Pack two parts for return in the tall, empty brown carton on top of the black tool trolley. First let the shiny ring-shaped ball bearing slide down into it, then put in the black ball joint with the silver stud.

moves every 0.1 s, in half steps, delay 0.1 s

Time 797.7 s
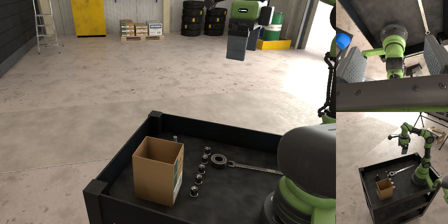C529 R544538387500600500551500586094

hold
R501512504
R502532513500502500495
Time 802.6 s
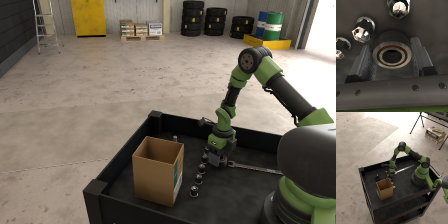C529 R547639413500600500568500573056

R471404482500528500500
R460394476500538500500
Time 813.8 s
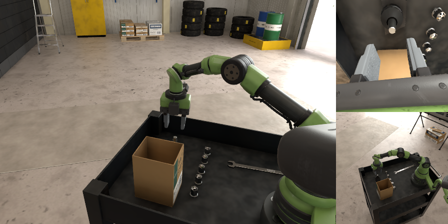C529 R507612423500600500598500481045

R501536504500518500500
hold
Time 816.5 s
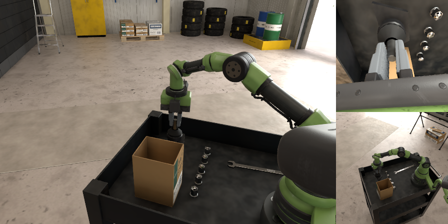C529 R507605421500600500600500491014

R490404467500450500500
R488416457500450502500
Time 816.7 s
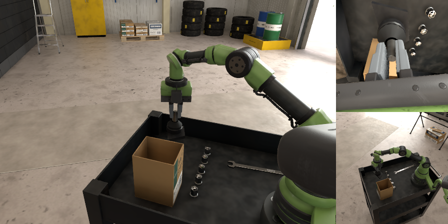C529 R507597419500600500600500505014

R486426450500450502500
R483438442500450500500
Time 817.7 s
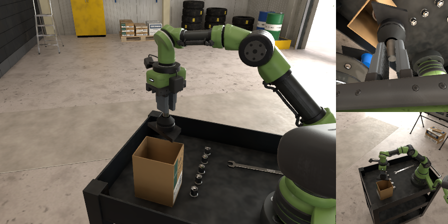C529 R499578390500600501572500569014

R491528462498482500500
R496524481
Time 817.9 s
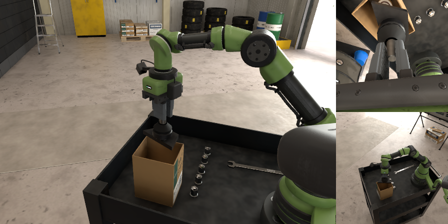C529 R497580384500600501565500576014

hold
hold
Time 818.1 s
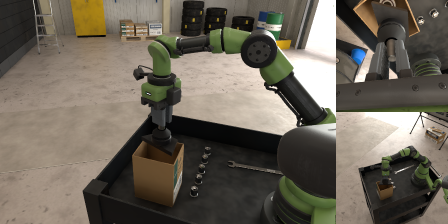C529 R497583382500600500562500578014

hold
hold
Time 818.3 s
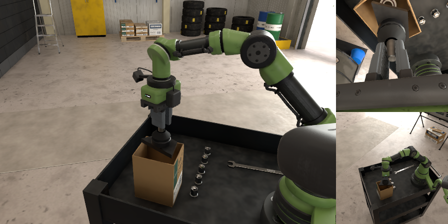C529 R497584381500600500562500578014

R502512502502498500500
R501528504502496500500
R501548504
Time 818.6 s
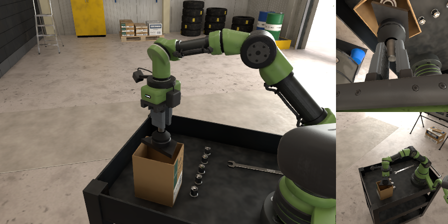C529 R497584381500600500562500578014

R500562502
R500576500
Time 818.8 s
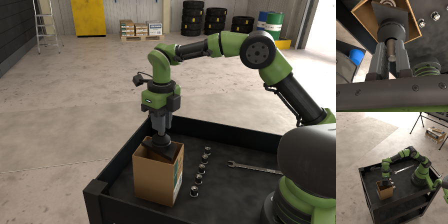C529 R497588382500600501561500579014

R500586500
R502592500
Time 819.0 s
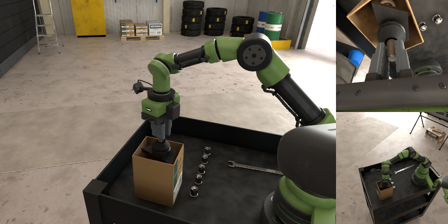C529 R497594382500600501561500579014

R502592500
R502588498
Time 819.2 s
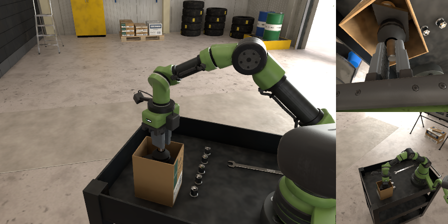C529 R496602382500600501561500579014

R500578498
R500564500
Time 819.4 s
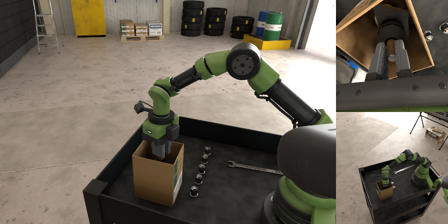C529 R497610382500600501561500579014

R500548500
R500528500
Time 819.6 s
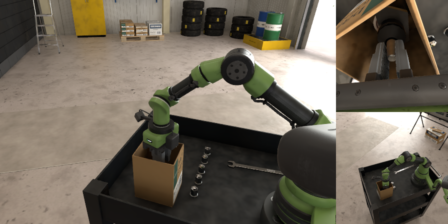C529 R496616382500600501561500579014

hold
hold
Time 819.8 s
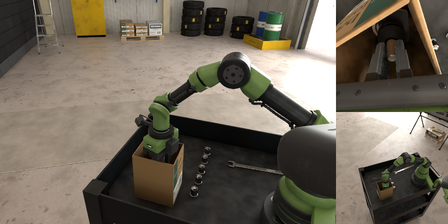C529 R497620382500600501561500579014

hold
R502502500500500500524
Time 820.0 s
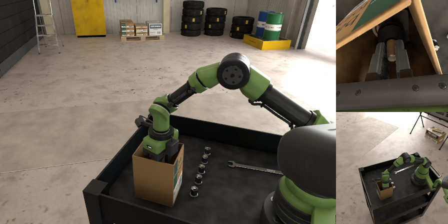C529 R496620382500600501561499579014

hold
hold
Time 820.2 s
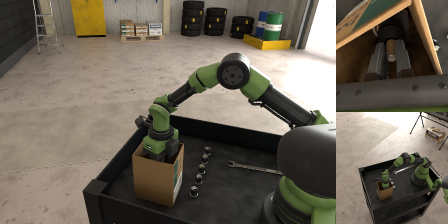C529 R496620382500600501561499579026

hold
R500498500498500500500
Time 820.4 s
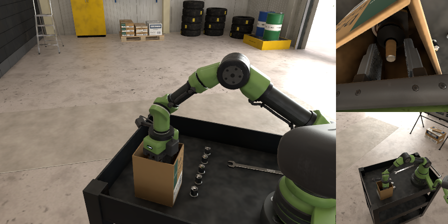C529 R497620382500600501561499579038

R500482500
R500462500
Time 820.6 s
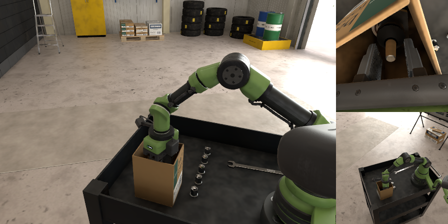C529 R497620382500600500561500579038

R500432500498500500500
R500408500
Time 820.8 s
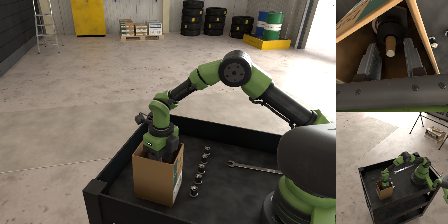C529 R497616382500600500561500579038

R500392500
R500386500
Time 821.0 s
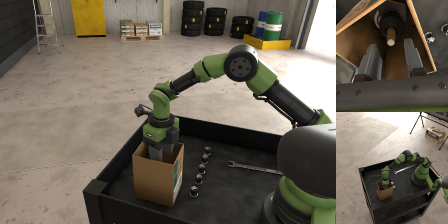C529 R497608382500600499561500579038

R500384500
R500388500500500500500
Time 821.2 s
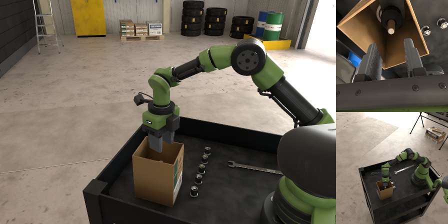C529 R497599382500600499561500579038

R500406500
R500430500
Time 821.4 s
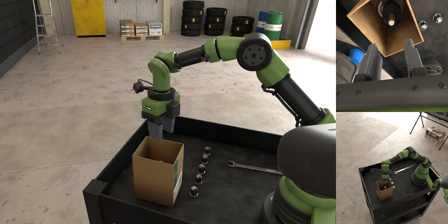C529 R497590382500600499561501579038

R500458500
hold
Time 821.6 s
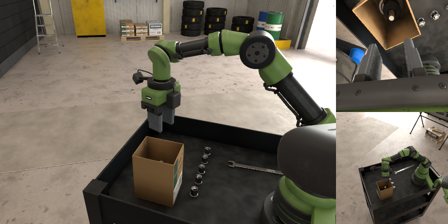C529 R497584382500600499561501579038

hold
hold
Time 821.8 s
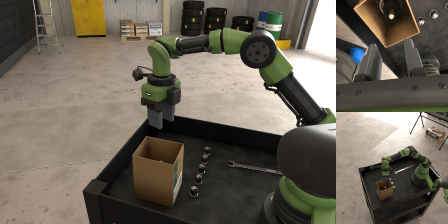C529 R497582382500600499561500579038

hold
hold
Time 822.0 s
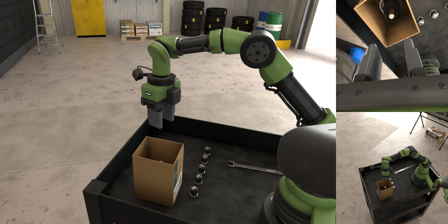C529 R497582382500600499561500579038

hold
hold
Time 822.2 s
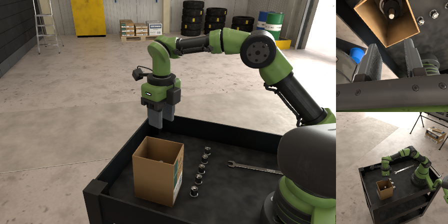C529 R497582382500600499561500579038

hold
hold
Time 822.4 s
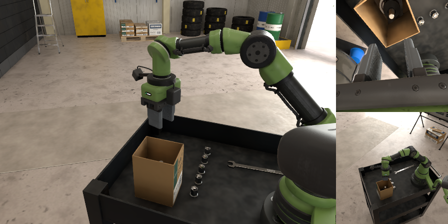C529 R497582382500600499561500579038

hold
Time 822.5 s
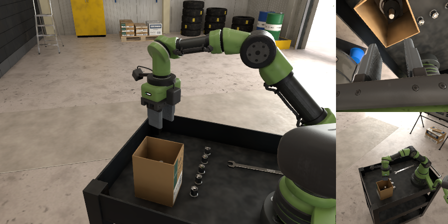C529 R497582382500600499561500579038

hold
hold
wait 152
done
